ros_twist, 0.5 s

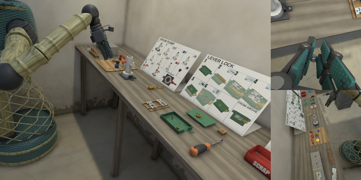R 381 -718 1050, 35 -28 -89, -63 -78 0, 14. Camera -170 -1532 1348, 63 63 -45, 75 -65 13

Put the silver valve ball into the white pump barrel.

twist: {linear: {x: 0.208, y: 0.054, z: 0.073}, angular: {x: 0.03, y: 0.06, z: 0.25}}
gripper: {position: 0.008}
